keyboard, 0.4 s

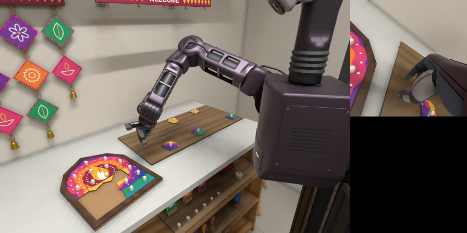R -142 425 715, -2 100 3, -42 -4 90, 15, tips 13 20 105, 13 59 106, 6 36 62, -8 34 55, -18 33 50. Base. Camera 1255, -1 40 91, 100 3 0

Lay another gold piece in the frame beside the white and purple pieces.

> d57 w93 e7
